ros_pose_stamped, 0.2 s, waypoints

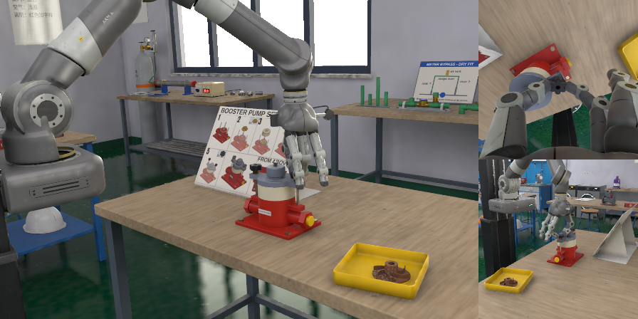R 629 -156 162, 0 0 -100, -34 -94 0, 23, tips 0 -25 175, 30 98 175, 0 22 177, -30 94 176. Base. Camera -169 -1080 484, 54 81 -23, 82 -57 -5
pose: {position: {x: 0.6286, y: -0.1558, z: 0.1621}, orientation: {x: -0.985, y: 0.173, z: 0.000, w: 0.001}}
gripper: {position: 0.0233}
thumb: {thumb_x: 0.0000, thumb_y: -0.0249, thumb_z: 0.1750}
index: {index_x: 0.0303, index_y: 0.0977, index_z: 0.1755}
middle: {middle_x: 0.0000, middle_y: 0.0217, middle_z: 0.1769}
ring: {ring_x: -0.0303, ring_y: 0.0944, ring_z: 0.1761}
base: {forward: 0.0000, left: 0.0000, turn_left: 0.000}

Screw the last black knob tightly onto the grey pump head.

pose: {position: {x: 0.6290, y: -0.1559, z: 0.1632}, orientation: {x: -0.972, y: 0.237, z: 0.000, w: 0.001}}
gripper: {position: 0.0087}
thumb: {thumb_x: 0.0000, thumb_y: -0.0080, thumb_z: 0.1688}
index: {index_x: 0.0303, index_y: 0.0979, index_z: 0.1754}
middle: {middle_x: 0.0000, middle_y: -0.0043, middle_z: 0.1665}
ring: {ring_x: -0.0303, ring_y: 0.0943, ring_z: 0.1762}
base: {forward: -0.0001, left: 0.0000, turn_left: 0.000}
